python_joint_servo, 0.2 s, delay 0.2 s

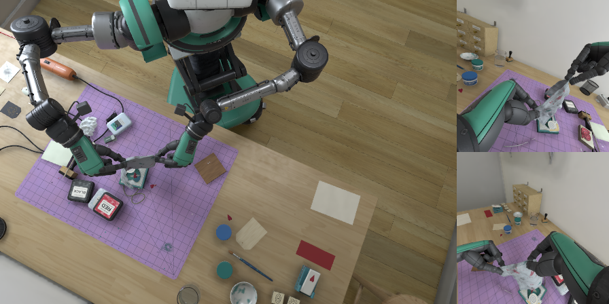R joints 96 110 -58 115 115 -62 27, 465 -399 230, 9 49 -87, 98 -18 0, 0, tips 14 39 125, 17 53 126, 7 45 63, -10 43 56, -22 42 51. L joints 106 4 -90 94 49 -34 112, 467 -311 149, -27 -79 -55, -95 32 1, 0, tips 14 -37 126, 17 -49 125, 6 -45 63, -10 -43 56, -22 -42 51. Torso joints 112. Camera 761 -202 1046, -25 10 -96, 39 92 0
right.servo_j([1.674, 1.915, -1.014, 2.003, 2.010, -1.078, 0.475])
right.gripper.move(0.000)
right.move_thumb(0.014, 0.039, 0.125)
right.move_index(0.017, 0.053, 0.126)
right.move_middle(0.007, 0.045, 0.063)
right.move_ring(-0.010, 0.043, 0.056)
right.move_little(-0.022, 0.042, 0.051)
left.servo_j([1.846, 0.069, -1.575, 1.633, 0.861, -0.599, 1.958])
left.gripper.move(0.000)
left.move_thumb(0.014, -0.037, 0.126)
left.move_index(0.017, -0.049, 0.125)
left.move_middle(0.006, -0.045, 0.063)
left.move_ring(-0.010, -0.043, 0.056)
left.move_little(-0.022, -0.042, 0.051)
torso.move(0.112)

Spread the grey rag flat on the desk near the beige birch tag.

right.move_thumb(0.017, 0.057, 0.119)
right.move_index(0.019, 0.037, 0.119)
right.move_ring(-0.010, 0.044, 0.055)
left.move_thumb(0.016, -0.055, 0.120)
left.move_index(0.020, -0.034, 0.119)
left.move_ring(-0.011, -0.042, 0.056)
left.move_little(-0.021, -0.041, 0.051)
